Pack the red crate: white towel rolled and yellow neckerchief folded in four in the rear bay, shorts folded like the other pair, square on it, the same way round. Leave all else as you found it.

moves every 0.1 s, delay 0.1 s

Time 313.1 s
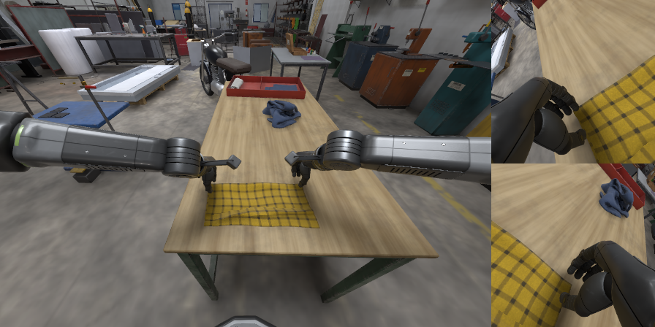C542 R545602345501600500488500599031t515524625i521570625m504570626r487571622l472573609e614534280 L472602340500600500501500400032t515476624i521430625m504430625r487429622l472428609e403526287

R501523495 L500523509
R501521495501500501500e502509501 L499522509501500500500
R501518496e500508502 L499518505
R500513498e500506502 L499513501
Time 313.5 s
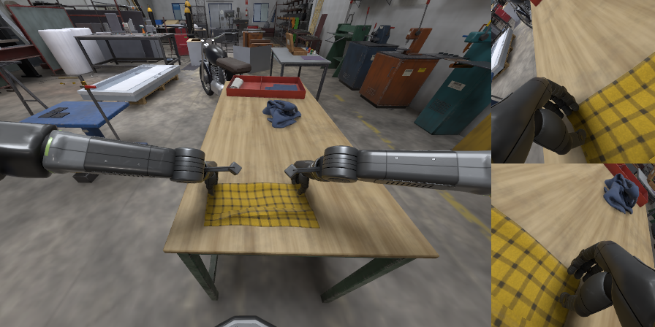C542 R546610344500600501488499599031t515524625i521570625m504570626r487571622l472573609e614538280 L472610343500600501501501400032t515476624i521430625m504430625r487429622l472428609e404531290

R499508499e498504503 L500508499
R499504499 L500504499
R500502499 L499502499
R500502499 L499503499
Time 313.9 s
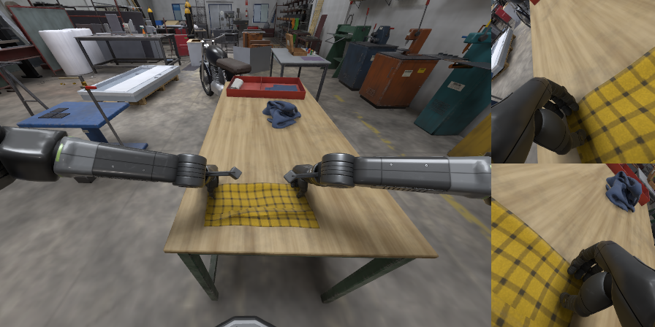C542 R546614344500600501488499599031t515524625i521570625m504570626r487571622l472573609e614540281 L472615344500600501501501400032t515476624i521430625m504430625r487429622l472428609e405534292

hold
Lt500500501
Rm500500499 Lm499500501
L499503499500500500500
Rt500499500 L499503499
R500502500t500505500i500496500m500496500r500494499l500495500 L499503499t501494500i500505500m500505500r500506500l500505500
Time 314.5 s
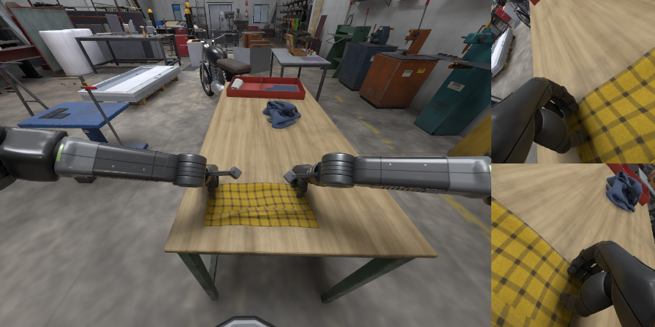C542 R546615344500600501488499599030t515524624i521570625m504570625r487571622l472573609e614540282 L472615345500600501501501400031t514476625i521430625m504430625r487429622l472428609e405534292

hold
Ri500496500m500496501r500494500l500495500 Lt501494500i500506500m500506500r500506500l500505500
Rt500506499i500496500m500496500r500496500l500495500 Lt500494500i500506500m500505500r500506500l500505500
Rt500505500i500496500m500495500r500495500l500495500 Lt500494500i500506500m500505500r500506500l500505500
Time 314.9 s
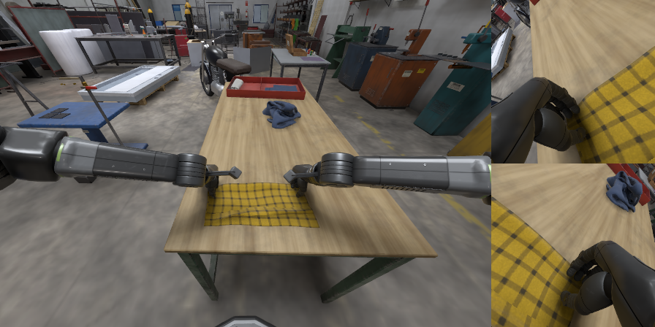C542 R546615344500600501488499599023t515527625i521565625m504566625r487564622l472567609e614540282 L472614345500600501501501400022t515473625i521436626m504436625r487436622l472434609e405534292

Rt500505500i500496500m500495500r500495500l500494500 Lt501493500i500506500m500505500r500506500l500505500
Rt500504500i500495500m500496500r500495500l500494500 Lt501492499i500506500m500505500r500506500l500505500
Rt501506500i500495500m500495500r500495500l500494500 Lt501497499i500506500m500505500r500506500l501505500
Rt501506500i500495500m500495500r500495500l500494500 Li500507500m500506500r500506499l501506500
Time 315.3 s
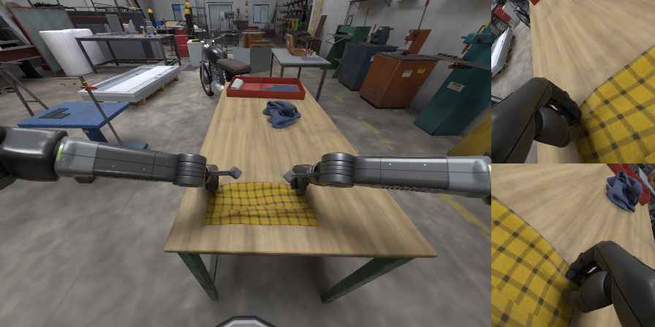C542 R546615344500600501488499599015t514531625i521561625m504560625r487558622l472560609e614540282 L472614344500600501501501400011t514468625i521443626m504442626r487443622l472439609e405534292

Rt501506500i500495500m500495500r500495500l501494500 Li500507499m500506500r500506499l500505500
Rt500502499i500495500m500495500r500495500l501494500 Li500507498m500506500r500506500l500505500
Ri500494500m500495500r500495500l500494500 Lm500505500l500505500
Ri500494500m500495500r500495500 Lt500497500i500501500m500501500l500505500
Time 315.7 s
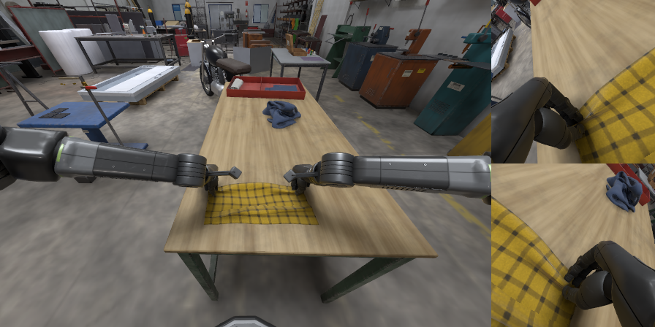C542 R546615344500600501488499599005t515534625i521554626m504553625r487551622l472552610e614540282 L472614345500600501501501400003t515468625i521453625m504449626r487452622l472447609e405534292

Ri500494499m500495500 Lt502480494i499508497m501504498
Rt500503500i500497499m500499500 Lt504465485i498516492m501508495
Rt502519494i499490496m500497498 Lt506457476i497523487m501511493
Rt504534485i498481491m501493495 Lt506458477m501511494
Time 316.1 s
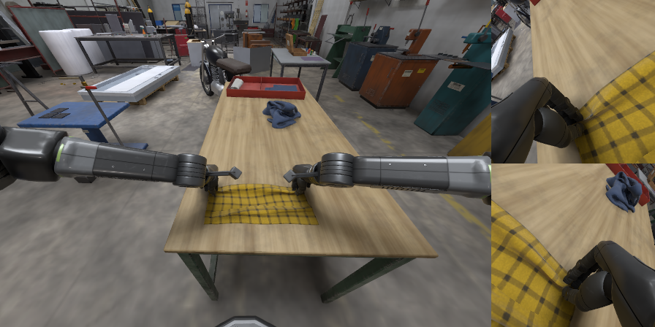C542 R546615345500600501488499599001t515534625i521551626m504550625r487547622l472549610e614540282 L472615344500600501501501400000t515466624i521452625m504451625r487453622l472451609e405534292

Rt506542476i497476487m501489493
Rt506541477
hold
Ri497475487
Rt505541477m500487493
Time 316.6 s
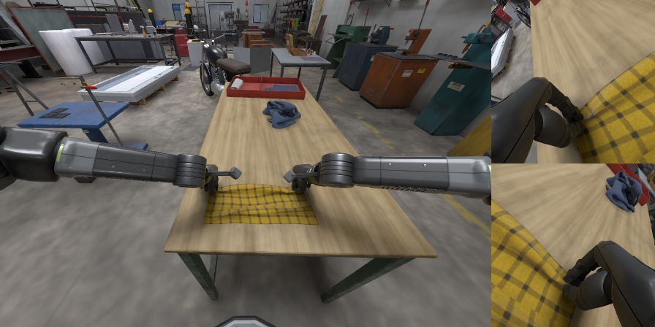C542 R546615345500600501488499599000t516536624i522550626m505551625r487547622l472549610e614540282 L472615345500600501501501400000t516465624i521451625m507451625r487453622l472451609e405534292

hold
hold
Rt506542477m503487494
Ri497474486
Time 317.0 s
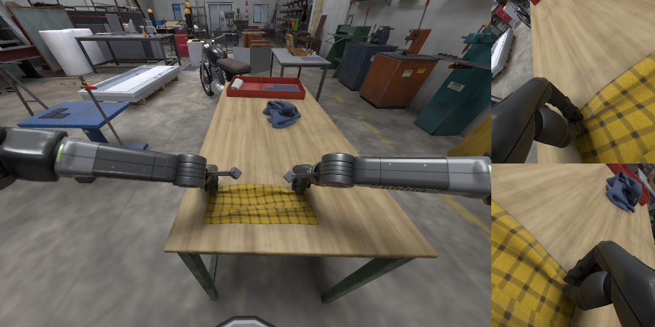C542 R546615344499600501488499599000t515537624i521551626m502550625r487547622l472549610e614540282 L472615345500600501501501400000t516465624i521451625m507451625r487453622l472451609e405534292

hold
Rm502487493
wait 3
Rt505542476
hold
hold
R500498499 L499498499
R500492498 L499492499
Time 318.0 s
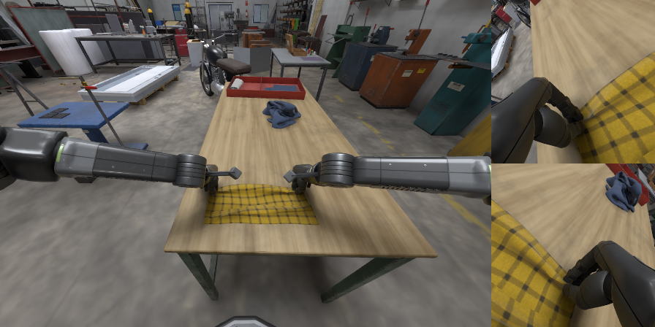C542 R546615345500600501488499599000t516537624i521551626m504550625r487547622l472549610e614540282 L472615344500600501501501400000t516465624i521451625m507451625r487453622l472451609e405534292

R500483499 L500484499e499488496
R499476499 L500476498t505459477i496525486
R499473498500500499500 L500473498499500500500
R500476498499500499500 L499475499
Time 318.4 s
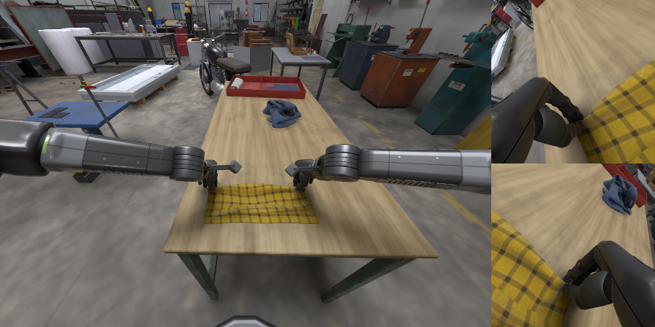C542 R546609344500600501488499599000t516537624i522551626m504550626r487547622l472549610e615538279 L472609344500600501501501400000t516465624i522451625m507451625r487453622l472451609e405530290

R500484499499500500500 L499485500
L500494500
hold
L500499499
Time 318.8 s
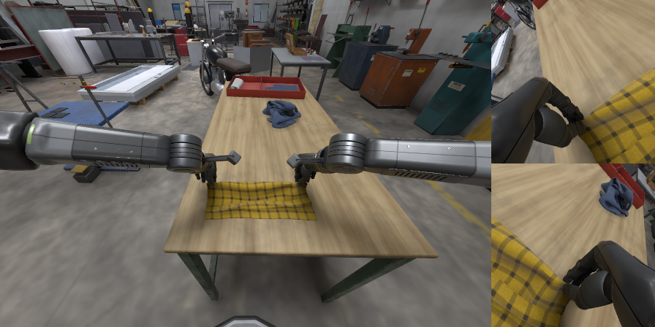C542 R546603344500600500488500599000t516537624i522551626m504550626r487547622l472549610e615535279 L472603344500600500502500400000t516465624i522451625m507451625r487453622l472451609e404527289

hold
R499498499
R500489504e497493500 L499489502
R500475510e495488500 L498475506
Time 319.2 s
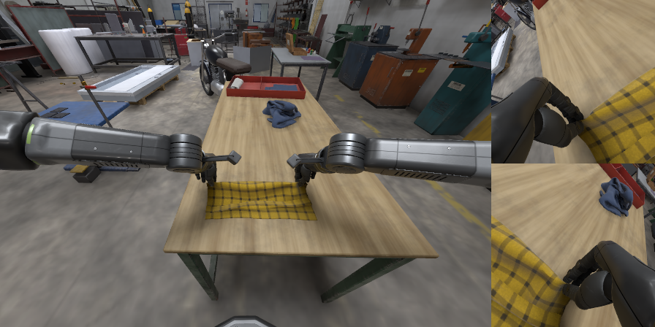C542 R546602344500600500488500599000t516537624i522551626m504550626r487547622l472549610e615535279 L472603344500600500501500400000t516465624i522451625m507451625r487453622l472451609e404527288

R500464515e494484500 L497464509e500484492
R500462515e493486501 L497463509e500484492
R500460513e493485500 L498460509e500484492
R500461508e494486499 L499461506e500487493
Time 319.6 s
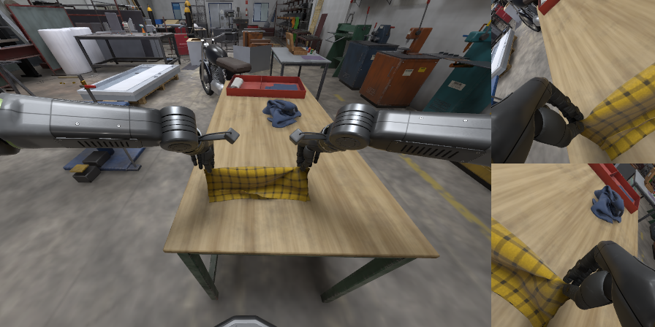C542 R546588350500600500488500599000t516537624i522551626m504550626r487547622l472549610e613529278 L471589348500600500501500400000t516465624i522451625m507451625r487453622l472451609e404521285

R499460505e494486498 L499460505e502487494
R499459505e494486498 L499459505e503487494
R499469504 L499470504e504490496
L500486501
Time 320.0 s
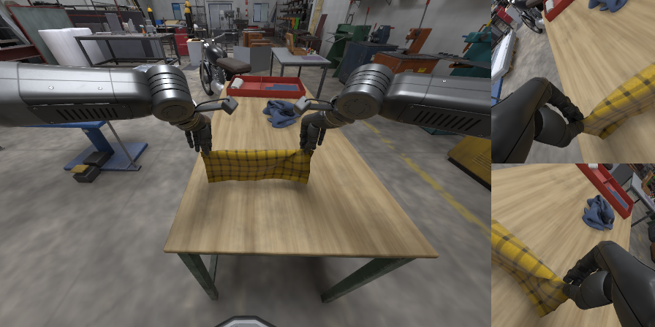C542 R546573352500600500488500599000t516537624i522551626m504550626r487547622l472549610e611523277 L471573350500600500501500400000t516464624i522451625m507451625r487453622l472451609e404516283

R500497500
hold
hold
hold
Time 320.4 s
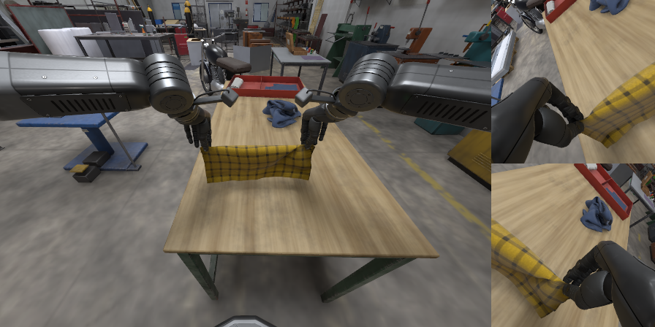C542 R546571353500600500488500599000t516537624i522551626m504550626r487547622l472549610e610522277 L471571350500600500502500400000t516464624i522451625m507451625r487453622l472451609e405514282

L499499499
hold
hold
hold
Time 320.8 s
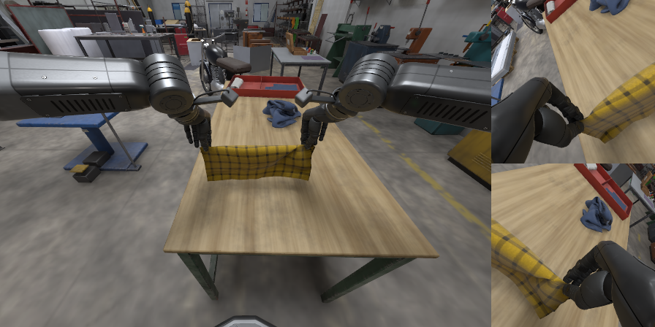C542 R546571353500600500488500599000t516537624i522551626m504550626r487547622l472549610e610522277 L471571350500600500502500400000t516464624i522451625m507451625r487453622l472451609e405515282

hold
hold
R499508499 L499508496
R499517501 L500517495
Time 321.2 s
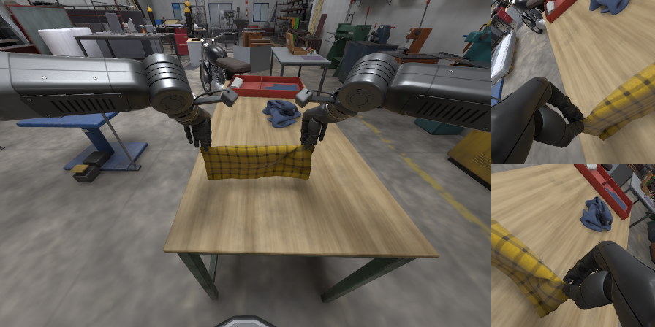C542 R546571353500600500488500599000t516537624i522551626m504550626r487547622l472549610e610522277 L471571350500600500502500400000t516464624i522451625m507451625r487453622l472451609e405515282

R499519506 L499519501
R499514511 L499514510
R499512514 L499512514
R499512515 L499512515
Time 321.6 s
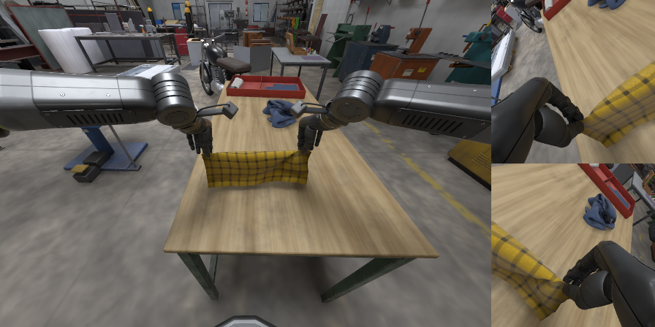C542 R546578355500600500488500599000t516537624i522551626m504550626r487547622l472549610e609525279 L471578351500600500502500400000t516464624i522451625m507451625r487453622l472451609e405518284

R499514516 L498515516
R498517517 L498518518
R498519519e489507513 L498520519e509512511
R498520520 L498519520e508512510
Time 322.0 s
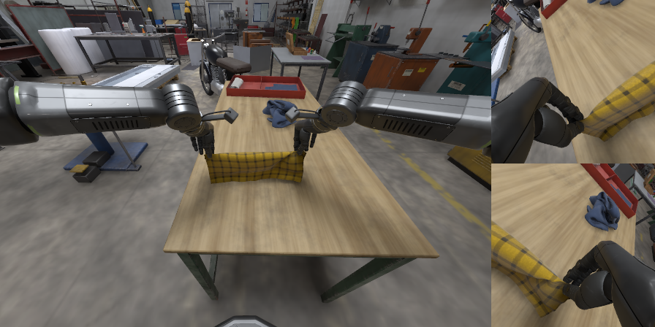C542 R545584362500600500488500599000t516537624i522551626m504550626r487547622l472549610e606528284 L471584358500600500501500400000t516464624i522451625m507451625r487453622l472451609e407522288

R499519519 L498519519e510512511
R499519519 L499520519e511514512
R499518519 L499518518e510513511
R498520517 L498520518e510515510
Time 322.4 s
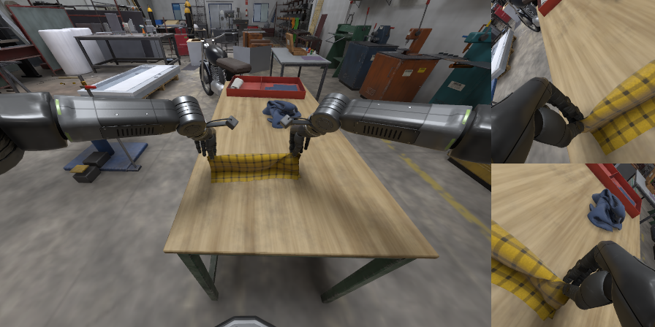C542 R545594372500600500488500599000t516537624i522551626m504550626r487547622l472549610e602532289 L470594368500600500501500400000t516464624i522451625m507451625r487453622l472451609e411527292

R499519517 L498519518
R499518517 L498518518
R499518517 L499519516
R498519517 L499519516
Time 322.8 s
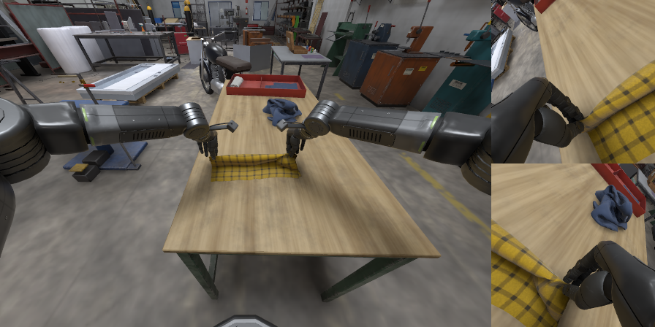C542 R544601378500600500488500599000t516537624i522551626m504550626r487547622l472549610e597537293 L469601375500600500501500400000t516464624i522451625m507451625r487453622l472451609e414532295

R498518516501500500500 L499517516
R499516514e486510508 L499515514501500500500
R499514513 L498514513
R499512511502500500500 L499513512
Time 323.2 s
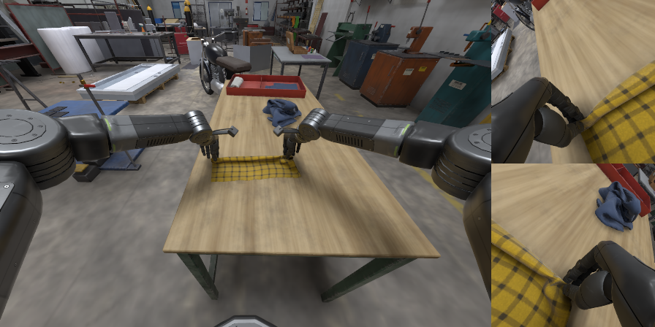C542 R544608384500600500488500599000t516537624i522551626m504550626r487547622l472549610e592542297 L469608381500600500501500400000t516465624i522451625m507451625r487453622l472451609e418538298

R499511508 L499512508501500500500
R500507505 L500508505
R500505503 L499506503
R499505502 L498505502
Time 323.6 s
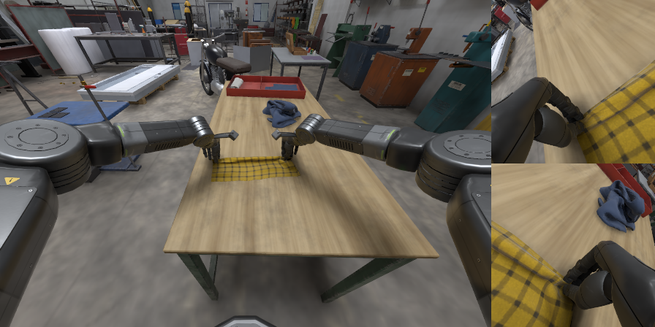C542 R543614389500600502488498599000t516537624i522551626m504550626r487547622l472549610e589546299 L469614385500600501501501400000t516464624i522451625m507451625r487453622l472451609e421543300

R500504501 L498503501
hold
hold
hold
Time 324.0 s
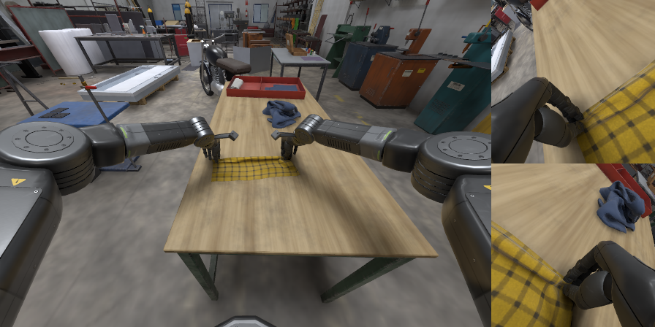C542 R543614391500600502488498599000t516537624i522551626m504550626r487547622l472549610e588547300 L469614387500600501501501400000t516464624i522451625m507451625r487453622l472451609e422544302

hold
R501504501t505538480i497477489m501489494r500502500l500502500 L499503501t504463480i496521489m498510494r500498500l500498500
R501504502t502519492i499494496m500502498r499511501l498511501 L499503502t502481492i499503498m497498498r499489501l499491501
R500504502t500495499i500515501m500513500r499521500l499521501 L499503503t500505499i500485500m497484500r499477502l499480501
R500504502t499485500i500519500m501517500r500521500l501521500 L499503503t499514501i499481501m497479501r500479500l500482500
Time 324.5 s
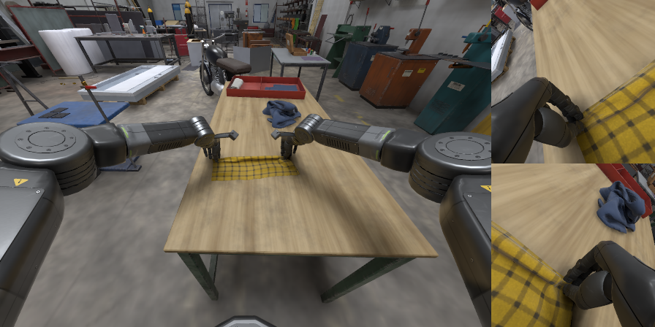C542 R543614391500600502488498599000t516538624i521553626m504553625r487554622l471556610e587548301 L469614387500600501501501400000t516463623i522449626m506447625r487446623l471445610e422544302

R500502502t499480501i499520499m501517500l502513499 L499502502t499518502i499480500m498483501r501487499l501486499
R500502502t499482502i499517499m500512500l502506499 L499502501t499517501i498481499l501493499
R500502501t499486501i500505499m500505500 L499503501t499514501i499487499m500498500l501496499
R500502501t499489500i500499500m499500500 L499503501i500498500
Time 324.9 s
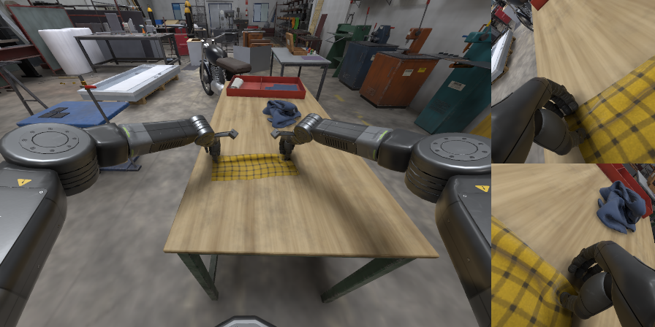C542 R543614393500600502488498599036t515523624i521575625m504572625r487572622l473573610e586548301 L469614389500600501501501400035t515476623i520425625m504428625r487428622l472427609e423545301

R500502501t499492500i500497501m500499500 L500503501t499509501i501504501
R500502502i500498501 L500503501i501506501
Rt500497501 L499503501t500505501
R500500501t500499501 L499501501t500503501
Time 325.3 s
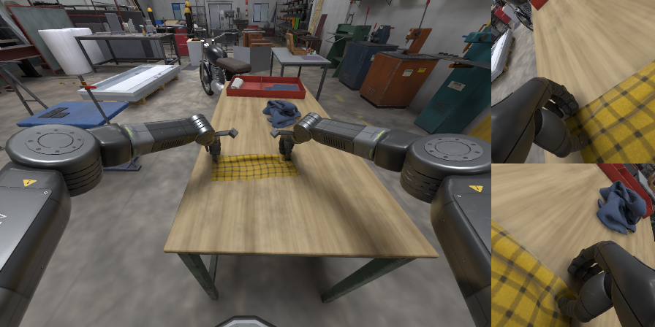C542 R543614394500600502488498599041t515516623i521572626m504572625r487572622l473574610e584549301 L469614390500600501501501400040t515482624i521428626m504428625r487428622l473426609e424546302

R500490500t500501501 L500491500t500501501
R500478499t499502501 L500479498t499500501
R500464494498500500500t500504501 L500465494499500499500t500497500e496481496
R501459489495500499500t500505500 L500459489496500499500t500495500e498479496
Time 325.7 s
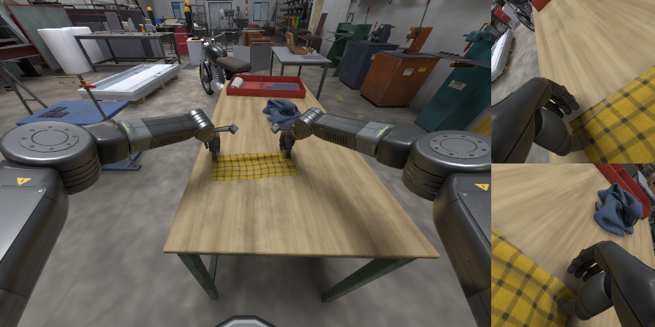C542 R543611394500600501488499599040t515517625i521572626m504572625r487572622l473574610e585547300 L468611390500600501501501400041t515484625i521429626m504428625r487428622l473426609e424544301

R501457487494500499500 L500457487495500500500t500495499e500479496
R501462488495500500500 L501462488494500500500e502483496
R500476492497500500500 L501476492
R499490496t500501500 L501490496
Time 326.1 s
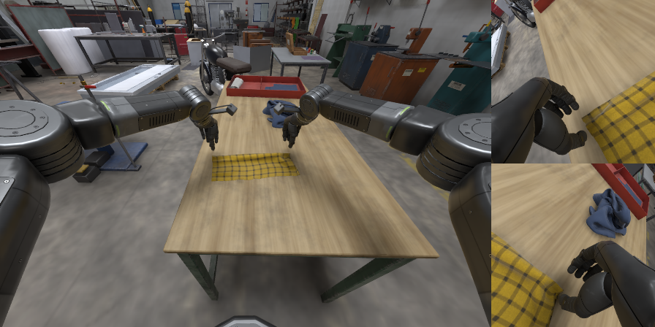C542 R544593389500600494488506599036t515521625i521572626m504572625r487572622l473574610e586539299 L469593385500600494502494400035t515478624i521429626m504428625r487428622l473426609e423535299

hold
hold
hold
hold
hold
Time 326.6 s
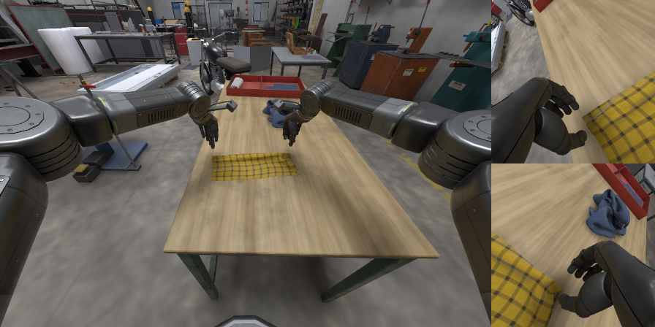C542 R543592389501600493488507599035t515522625i521572626m504572625r487572622l473574610e586538299 L469593385500600493502493400035t515478624i521429626m504428625r487428622l473426609e423534299

L500498499
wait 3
R497507495505499501500t500495500i500505500m500505500r500506500l500505500 L514507496505502500500t500505500i500494500m500495500r500494499l500494500
R494515491510497501500t500494500i500506500m500506500l500506500e517502493 L529515494510503500500t500506500m500494500
R493521487513496502500e521502491 L538521492513504500500r500495500l500495500
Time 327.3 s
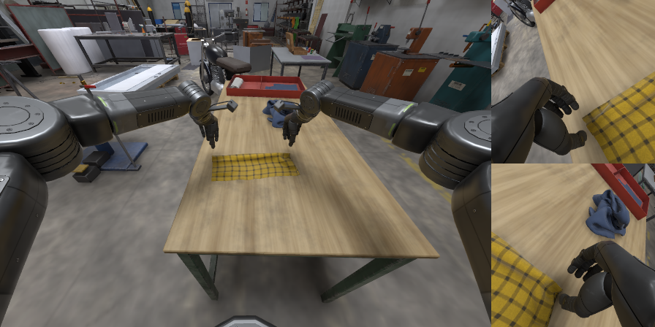C542 R543593389500600496487504599037t515521625i521573626m504573625r487573622l473575610e587538298 L471593385500600495501495400037t515479624i521427626m504427625r487427622l472425609e423534299

R492520487513496502500 L539520492514504500500
R492521487513496502500 L538521492513504499500
R491519489512496502500 L535520493512504499500
R494517492508497501500 L522517495509503499500
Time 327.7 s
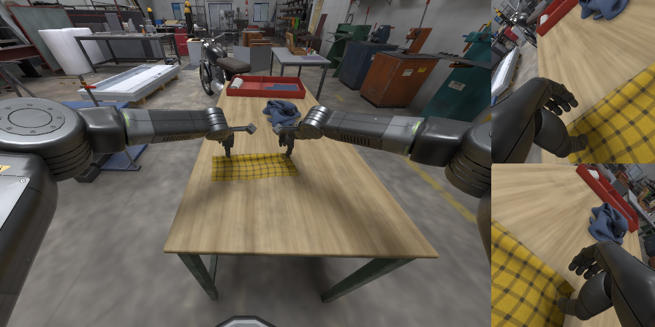C542 R540602385498599514482486597046t515516625i521578626m504578625r487578622l473580610e595539295 L486602383500599514495514401047t515484624i521423626m504422625r487422622l472420609e427535301

R497513496504498501500 L508513497
R499511498502499500500 L500512498502500500500e503507502
R499511498502500500500 L499512499502500500500e504506502
R499511499 L500511499502500500500
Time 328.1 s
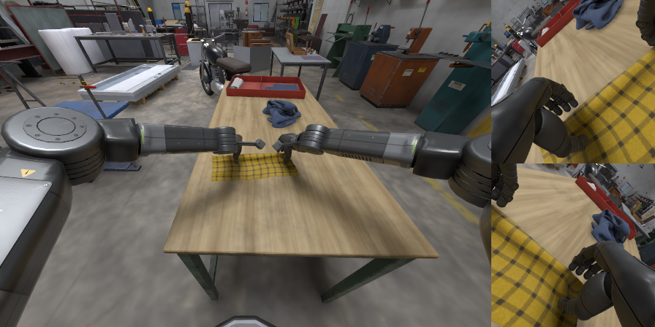C542 R538608383496598521479478595047t515516625i521578626m504578625r487578622l473580610e598544294 L492608382501598522493522403047t515484624i521423626m504422625r487422622l472420609e430539302

R500511499502500500500 L499510499
R499506499 L499506498501500500500
L499502499
hold
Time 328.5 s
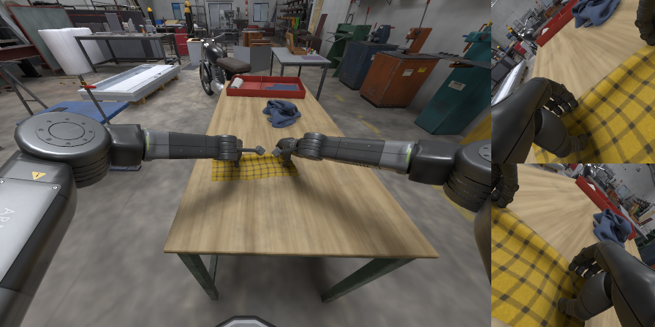C542 R538612383496597524479476595046t515516625i521578626m504578625r487578622l473580610e598547294 L492612382501597523493523403047t515484624i521423626m504422625r487422622l472420609e430541302

hold
Rt501498500
R500501498499500500500e498497501 L499500497499500500500
R500502495498500500500 L499501494498500500500
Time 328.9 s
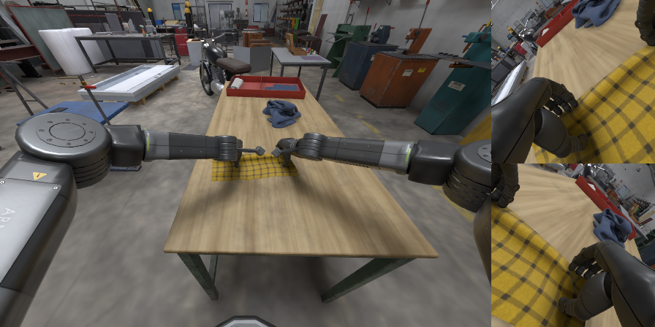C542 R538612383496597524479476595046t515517624i521578626m504578625r487578622l473580610e598547295 L492612382501597524492524403046t515484624i521423626m504422625r487422622l472420609e430541303

R500502491497500500500t501497500 L499501492498500500500t500502501
R500501489497501500500 L500500490497500500500
R501501489497501499500t501495500 L500501489497500500500t500504501
R501501490497500499500t500495500 L500501490497500500500t501505500
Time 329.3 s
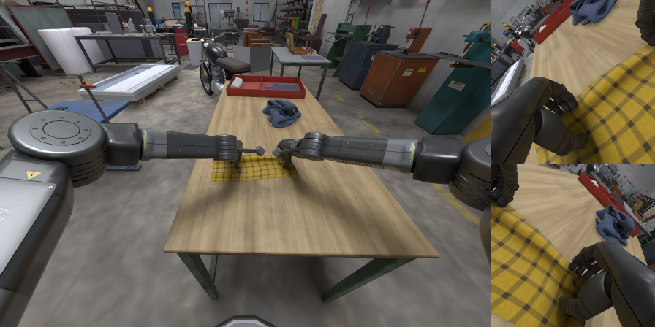C542 R538613381496598520479479596044t515518624i521578626m504578625r487578622l473580610e599545294 L492612380501598521493521402044t515482625i521423626m504422625r487422622l472420609e430540302

R501502490497500500500t500495500 L500501490497500500500
R500502490497500500500t500496501 L500502490497500499500
R501502490496500499500t500496501 L500502490496500499500
R501503491494500499500 L499502491494500500500t500504500
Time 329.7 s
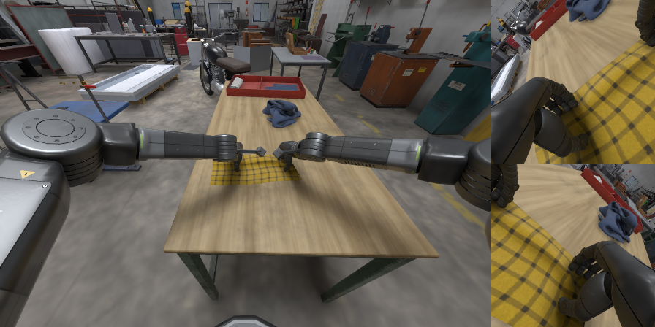C542 R539613377496599516479483596046t515517624i521578626m504578625r487578622l473580610e600544293 L492613376502599516493516402046t515483624i521423626m504422625r487422622l472420609e428540302

R501503491493500499500t500495501 L500503491493500500500e503497500
R500504491493500499500 L500503491493500500500
R500504491493500499500 L500503491493500499500
R501504491493500500500t500496500 L500503492493500499500
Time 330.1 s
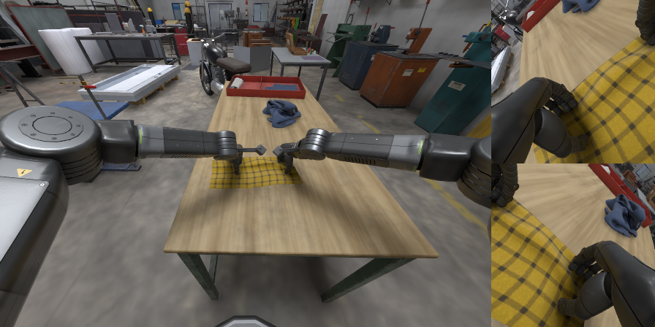C542 R539613374497600507479492598047t515516625i521578626m504578625r487578622l473580610e599543293 L493614372502600507493507401047t515484624i521423626m504422625r487422622l472420609e429538302

R501504493494500500500e497496501 L500502493495500499500t501504501
Re497496501 L500502495497500500500
Rt500497500
R500502498 Lt501503500
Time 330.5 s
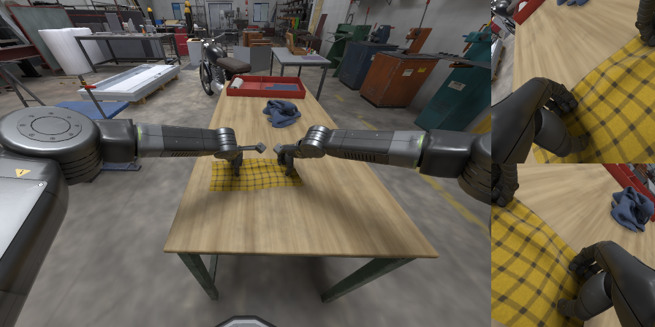C542 R539614372497600501479499598048t515515625i521578626m504578625r487578622l473580610e599541293 L493614370503600501493501400047t515485625i521423626m504423625r487422622l472420609e428538302

hold
R500500498t500498500 L499500499
R501493498499500499500 L498492498i500499500m499499500
R503484498 L496483498499500500500
R504475498498500500500t500501500 L490475496498500500500t500499500m500499500
R506471496497500500500t500502500 L484472494497500500500t499497500e487485493
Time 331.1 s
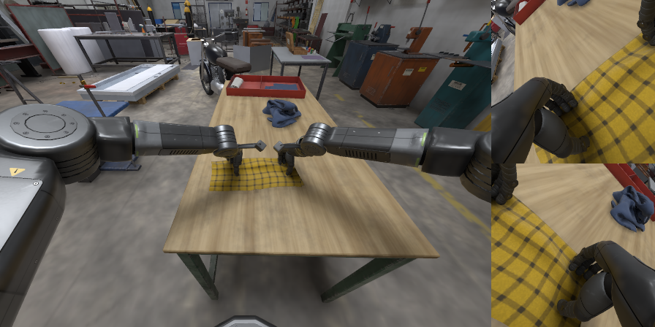C542 R540612371498600500479500598050t515513624i521578626m504578625r487578622l473580610e599539292 L492611370502600500493500400050t516487625i521422626m503422625r487422622l472420609e427537301

R507470495497500500500 L479471493497500499500e483483491
R508472495497500500500t500502500 L479472492497500499500e481486490
R508473496497500500500 L479473492496500500500e482490491
R508473497497500500500 L481474493e484490491
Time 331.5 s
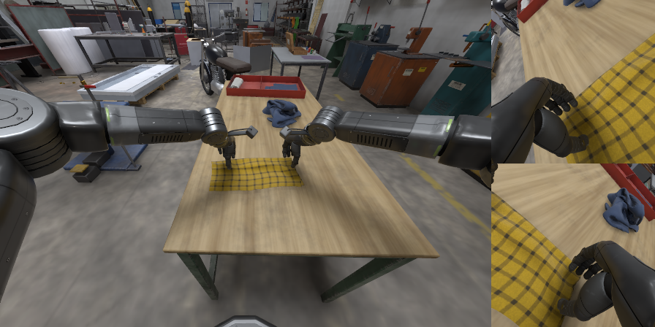C542 R542602370498600496479503598048t515515624i521578626m504578625r487578622l473580610e601535290 L486602368503600497493497400048t515485625i521422626m504422625r487422622l472420609e421530297

R505484497 L487484495498500500500
hold
hold
hold
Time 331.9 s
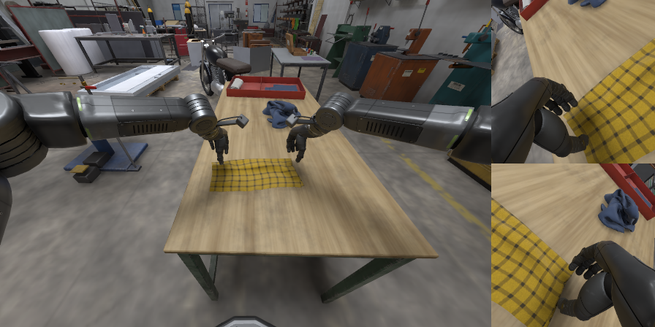C542 R545594369497600493479507598047t515516624i521578626m504578625r487578622l473580610e602533289 L480594366503600493493493400048t515485625i521422626m504422625r487422622l472420609e416528295

hold
B500504500
B500514500
R498498499500500499500 B500529500
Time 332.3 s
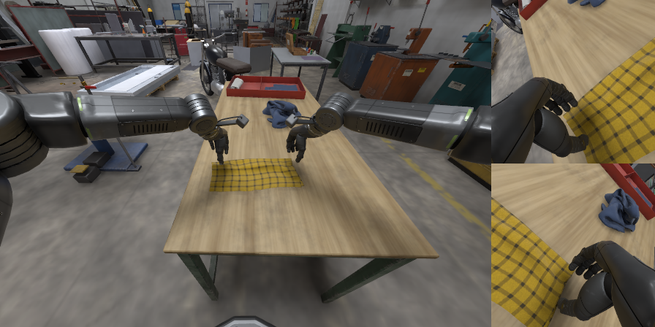C542 R545594369497600493479507598047t515516624i521578626m504578625r487578622l473580610e602533289 L480594366503600493493493400048t515484625i521422626m504422625r487422622l472420609e415528295

B500542500
B500553501
B500560501
B500560500
